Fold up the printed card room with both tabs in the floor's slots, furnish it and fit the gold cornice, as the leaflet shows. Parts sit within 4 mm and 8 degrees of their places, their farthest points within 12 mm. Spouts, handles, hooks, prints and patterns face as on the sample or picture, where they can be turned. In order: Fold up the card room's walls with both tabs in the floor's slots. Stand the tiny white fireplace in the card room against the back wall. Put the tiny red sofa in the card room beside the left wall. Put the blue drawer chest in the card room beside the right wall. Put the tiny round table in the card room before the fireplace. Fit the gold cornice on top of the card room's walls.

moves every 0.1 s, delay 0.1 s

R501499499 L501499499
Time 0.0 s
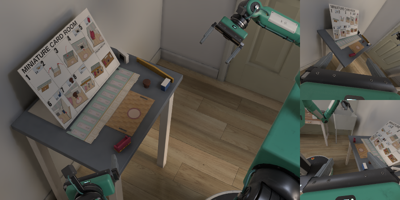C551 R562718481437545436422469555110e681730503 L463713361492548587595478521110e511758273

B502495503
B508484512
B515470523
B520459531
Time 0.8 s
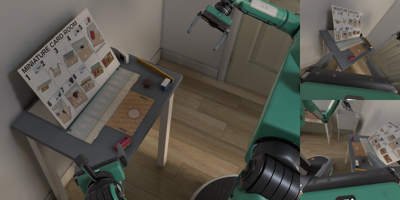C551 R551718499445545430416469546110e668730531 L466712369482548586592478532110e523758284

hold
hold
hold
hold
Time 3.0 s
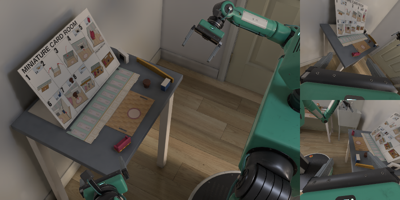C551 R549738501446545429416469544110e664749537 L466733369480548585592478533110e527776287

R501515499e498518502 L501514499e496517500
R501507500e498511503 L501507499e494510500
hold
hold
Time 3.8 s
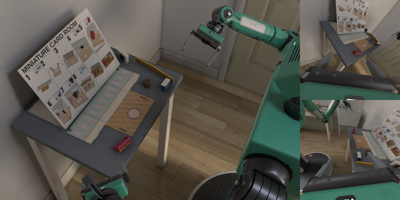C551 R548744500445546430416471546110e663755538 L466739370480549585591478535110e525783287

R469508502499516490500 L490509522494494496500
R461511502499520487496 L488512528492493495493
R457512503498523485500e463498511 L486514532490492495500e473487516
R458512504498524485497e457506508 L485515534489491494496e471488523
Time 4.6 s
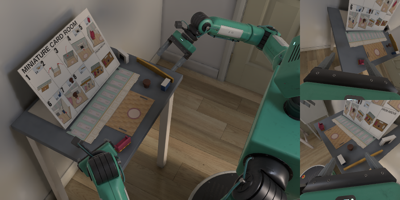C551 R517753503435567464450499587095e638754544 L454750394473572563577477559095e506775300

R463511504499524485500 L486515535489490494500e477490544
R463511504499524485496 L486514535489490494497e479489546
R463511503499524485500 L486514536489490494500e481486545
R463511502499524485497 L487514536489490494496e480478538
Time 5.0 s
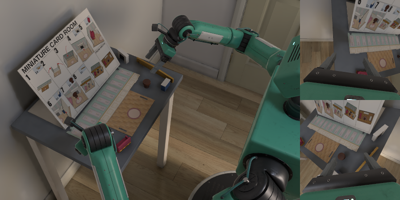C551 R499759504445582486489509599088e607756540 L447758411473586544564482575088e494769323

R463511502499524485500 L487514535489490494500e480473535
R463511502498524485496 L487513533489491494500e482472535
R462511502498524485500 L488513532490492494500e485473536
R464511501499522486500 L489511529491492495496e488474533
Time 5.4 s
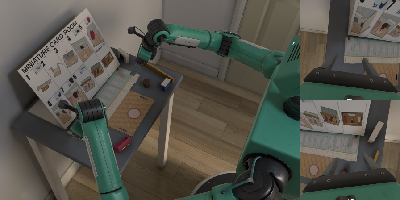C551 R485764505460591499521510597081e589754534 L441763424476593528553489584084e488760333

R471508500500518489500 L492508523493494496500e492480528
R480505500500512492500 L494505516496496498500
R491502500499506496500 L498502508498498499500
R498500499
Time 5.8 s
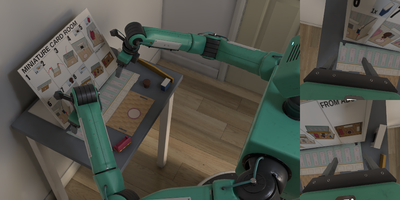C551 R474767505475597506544506590081e572749524 L437767433479596517545494589080e484752345

hold
hold
hold
hold
L501499499
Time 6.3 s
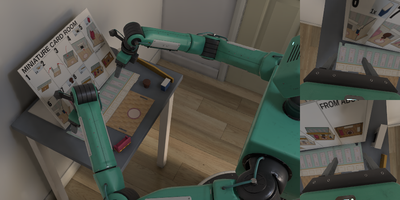C551 R473767505475597506545506589081e571749524 L437767433479596517545494589080e484751346

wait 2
R503504502501501500500 L500505497
R505511505 L499512494
R504516504 L499518494
R502518502 L500519497500500500500
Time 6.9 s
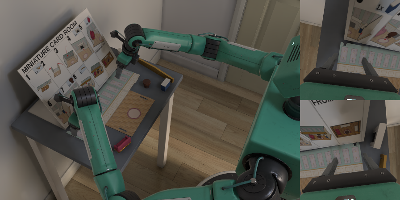C551 R475772507475597507546505589081e573751524 L437771431479596517545494589080e484754344

R501515500 L501515499
R501511499 L501511499
R500504498 L502505501500500500500
R499500497 L502501502
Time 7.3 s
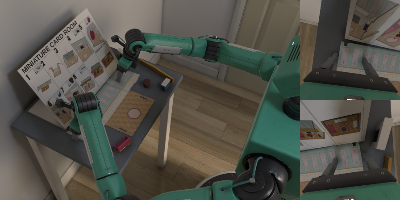C551 R475776507475597507545505589082e574753524 L437776431479596517545494589080e485756343

R498500495 L503501504
R497500493500500501497 L505500506
R498496494 L504496506
R499490496 L504490505
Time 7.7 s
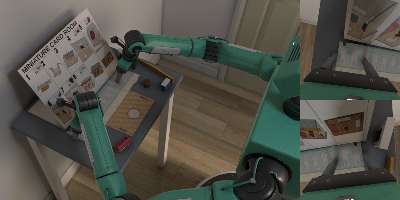C551 R474776506475596508546504589081e573753524 L437776432479597515545495589082e485756344

R498482494 L504482505
R498477492 L505478506
R497476491 L506477508
R496478490 L507478509
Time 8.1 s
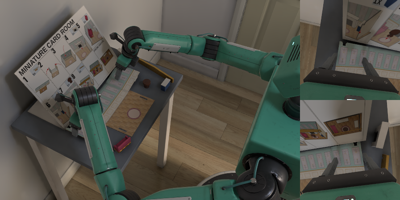C551 R473768505475596509546504589081e571749524 L438769433479597515545496589082e484752346

R496483490 L507483509
R497488491 L505490508e498492506
R498497495 L503499504e498494500
R500506498 L502507501e499498495
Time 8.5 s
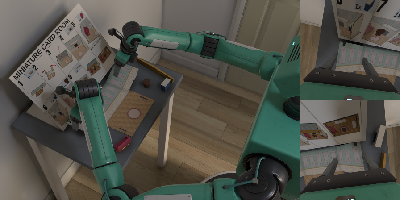C551 R473763503475596509546504589081e569746523 L439764435479597515545496589082e483749348

R501514501 L501513499
R502518501 L500517498
R502519501 L500518499
R502517501e505513498 L501518499
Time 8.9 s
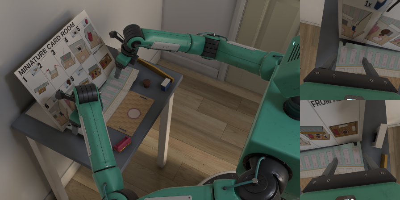C551 R474769505475596509546504589081e570748523 L438769433479597515545496589082e483749345

R503514502 L500514497
R503510503 L499510495
R503505503 L500505496
R502501502499500500500
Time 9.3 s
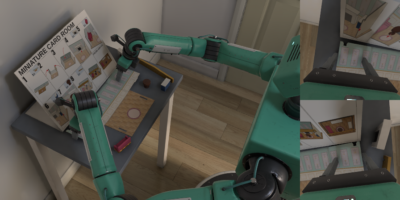C551 R475775507475596508545505589079e574753524 L437775431480597516545495589080e484752341

hold
hold
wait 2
R500500497 L501499502
R499500495 L502498504
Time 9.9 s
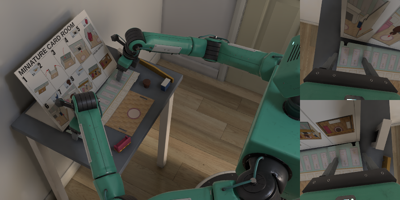C551 R475775507475597507545505589079e574753524 L437775431480597516545494589080e484752341

R498495494 L503492504
R498487495 L503484503
R497479493 L505476506500500499500
R496474490499499499500 L507473509499500498500
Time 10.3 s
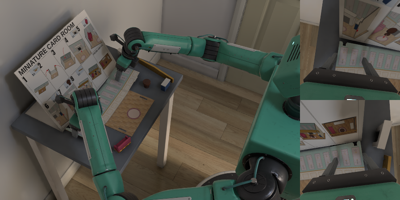C551 R474772505475597508546505589080e572752523 L437771432479597516545495589081e483751343

R495471486498499496500 L509473513497500496500
R493473483497499493500e476475489 L510476516495501494500e494471524
R491476481497499492500e475466490 L511478518495501493500e493462523
R490478478497499491500e475461489 L513480520494501492500e496460523
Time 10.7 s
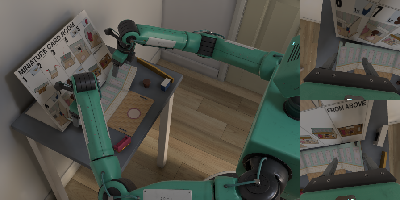C551 R471760499484598505545503589080e563740520 L440759438486599509544498590081e480738352

R490481476497499490500e475460486 L514483521494501492500e499464528
R490484477497500491500e477463483 L513485521495501493500e501470530
R492488482498500493500e482472484 L510489516496500495500e503478524
R495491487498500495477e486481486 L508492511497500496476e503484518
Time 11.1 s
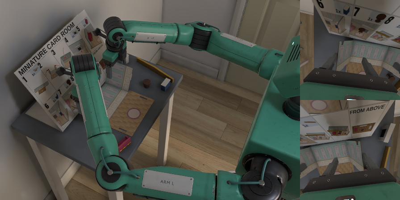C551 R467753491497600502545499589079e554725514 L445753447496600502545500589080e480725363

R498493493498500495500e491488490 L505494505497500496500e504486513
R500495498497500495460e492488491 L502495501497500495460e503489510
R502501501497500494473e494491492 L500501498497500493473e503493509
R502506501497500494476 L500506497497500493476
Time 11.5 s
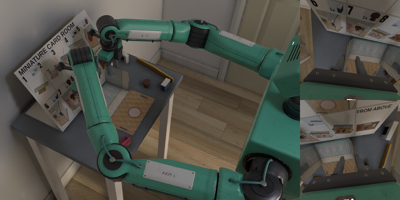C551 R466752489504600499545499589029e552721511 L446752448503600498545501589030e480720366

R502509500497500494500e494497492 L501509498497500494500e503496510
R502509500497500495500e495496493 L501509499497500496500e503497508
R501504500 L501504500499500498500e502497506
hold
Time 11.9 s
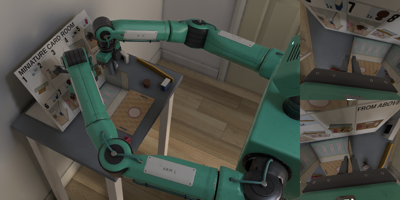C551 R466755490512599495545499589012e550719509 L445755447511599494545501589012e481719369

L501499499500500500500
hold
R501499500500500500488 L501499499500500500488
hold
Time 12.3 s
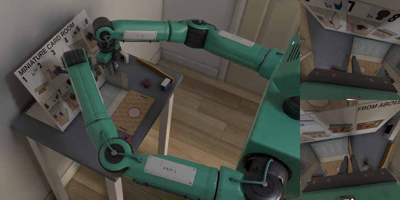C551 R466755490512599495545499589003e550718509 L445755448511599494545500589012e481718369

R501499499e498496498 Le501496502
L501500500
hold
hold
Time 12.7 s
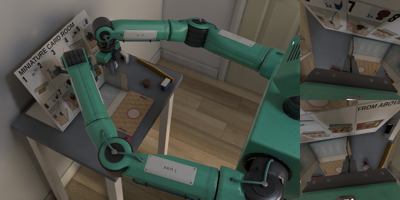C551 R466755490512599495545499589002e550717509 L445755447511599494545500589002e481717369

R505497498502500505505 L505497498503500505505
R509493496505500510500 L509494495506500509500
R513491495507500514500 L512492494508500513500
R514491495508500516500 L513492495508499515500
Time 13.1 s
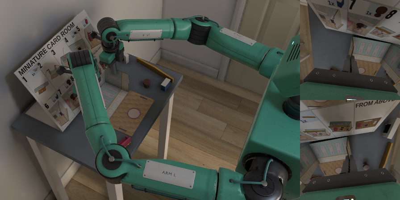C551 R468754489502600500545499589002e553718514 L447754447502600499545500590003e480718363

R515492496508500516500 L515492496509499516500
R515493496508499516500 L515493496509500516500
R516495496509499516500 L515495496509500516500
R516496496509500517500 L515496496509500517500
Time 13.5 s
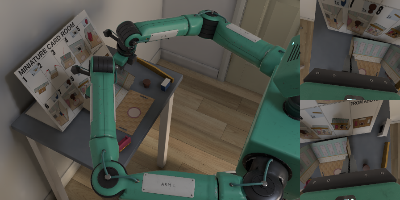C551 R474751487478597511545500589002e563719524 L453751445478597511544500590003e477719351

R516497496509500517500 L515497496509500517500
R516499496509500516500 L516498496509500516500
R517501496509500516500 L517500496509500516500
R519503495509500516500 L518502495509500516500
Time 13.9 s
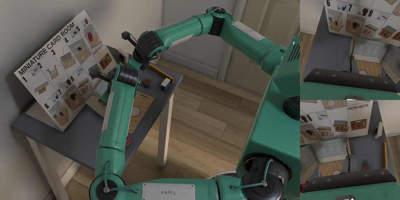C551 R482750485453585524545500589002e574721534 L460750443453585523544500590003e477721340

R523507493508499515500 L522506493509500515500
R526512489508499514500 L526511489508500514500
R529519486506500510500 L529518487507500511500
R529525486504500506505 L528524486505500507505
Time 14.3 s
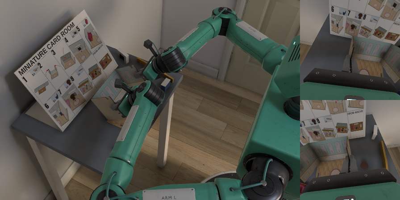C551 R492752481435568533545500589003e582726538 L471753439434568532544500590003e477725335

R521525489502500503500 L521523489503500503500e502515494
R513520493501500501500 L514519493501500500500e501509496
R506511497500500500500 L506511497500499499500
R503505499
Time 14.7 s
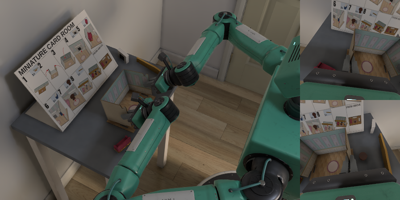C551 R499759478431564535545500589003e584731538 L478759436431564534545500590003e478729333

L500502500
R500502500
L499501500500500499500
hold
hold
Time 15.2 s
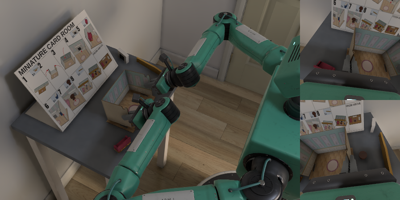C551 R499760478431564534545500589003e584732538 L478760436431564534544500590003e478730333

R501504499501500500504 L501504499500500501504
R503507498502500502500 L503507499500500503500
R504509498502500503500e501505499 L504508498501499504500
R503509498501500502500e501503500 L504508499501500502500
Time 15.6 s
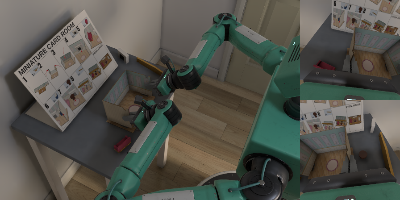C551 R500761477429560536545500589003e584733538 L479761436428560535544501590003e478731333

R503509498501500501500 L503508499501500501500
R502509499501500501500 L502508499500500501500
R501507499 L501506499500500500500
hold
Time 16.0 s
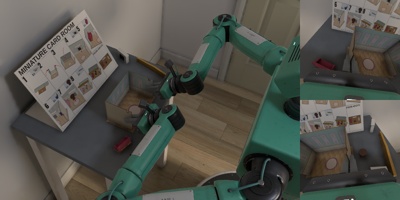C551 R501763477426556537545500589003e585734538 L480763435425556536544501590003e478733334

hold
hold
R500502500499500498490 L500501500499500499490
R501501500499500498523 L500500499499500499523
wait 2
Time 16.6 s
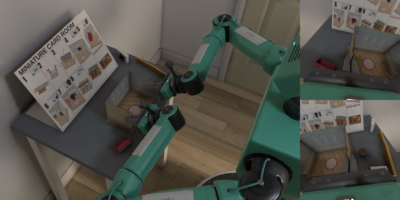C551 R502764477426557537545500589023e585734538 L480764435426556536544501590023e478733333

hold
R501497499 L502498499
R507493496499500498500 L507493496499500498500
R513486493499500497504 L513485493498500496504
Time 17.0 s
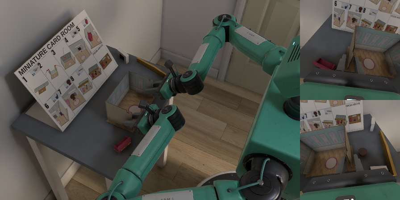C551 R502764477427557537545500589025e585734538 L480764435426557536544501590026e478733333

R516473491500500499500 L517472491500500499500e497483502
R516464492501502502508e493482499 L517466488500500501514e495467503
R512462497497509503500e488471498 L513475479495502495500e498466489
R506466505493516502507e486463496 L509489470488504485515e500477471
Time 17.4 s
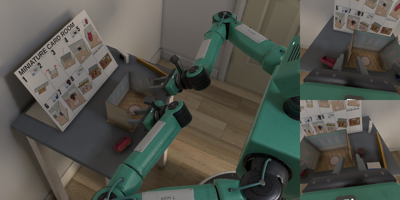C551 R507754474428558537546500589037e583729538 L487754432427559535544501590044e477725334

R496477516489521500500e492464498 L506500464485505479500e504488466
R490490528487524499507e500470501 L505504464483505477512e504492467
R487498536486525498500e505474503 L503505468483505477500e504495473
R487500538486525499507e505483502 L500505474483505477506e503496481
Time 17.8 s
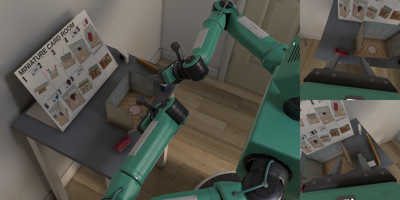C551 R507744480439564547568512572051e580715537 L490752418448581526551505586071e478718322

R487500536486525499500 L494508484483505477500
R487501535486524499507 L488509495483505476504
R487502535487524499500e499496499 L483511504483504476500
R488502534487524499506e499491499 L481512508483505477503e494496529
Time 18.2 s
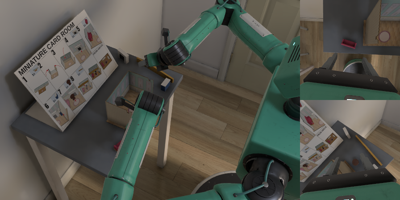C551 R500744495459575551589522539065e582712538 L487755411481598508559505581081e479717318

R488500533487525499500e497497498 L481511509483505477500e495485534
R488501532486524499507e494505497 L481510509483505478500e497478539
R486500532486524499500e494501497 L483506509486504482500e499478535
R486501533487524499506e492493495 L487505506490503487500e500486530
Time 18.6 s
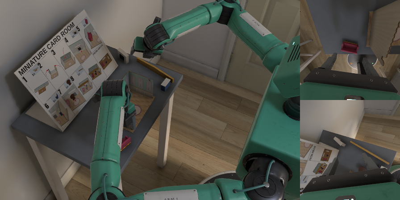C551 R494745510479586546597524500078e581710538 L479760415516597484566502575084e477712331

R485501532487524499500e490494493 L493502502495501493500e500494517
R484502530487524500500e487501492 L498500500499500498503
R481507525487525500500
R477513520487525499500
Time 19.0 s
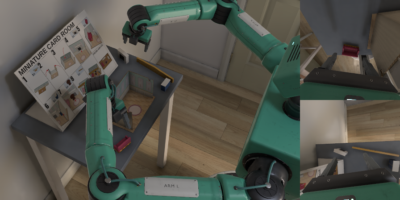C551 R487747524495594532590518461084e577708535 L475761416528593475568499574086e477708339

R474519516487524499500
R474521512487523499503
R480518508490519500500
R486513504493513500500
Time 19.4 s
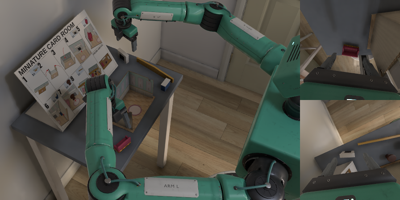C551 R476755531507599510568503427087e564713525 L475761416528593475568500574087e477708338

R493505502
R498501500499502501500
hold
hold
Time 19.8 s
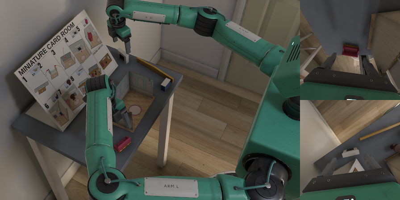C551 R473758532507600505561500421087e562714523 L475761416528593475568500574087e477708338

hold
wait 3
R501498499
hold
hold
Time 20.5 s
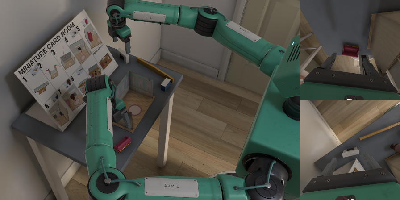C551 R473758532507600505561500421087e562714523 L475761416528593475568500574087e477708338

hold
R502507498500497500495
R503516498500494500493
R504522499500495500500
R503521500500497500500
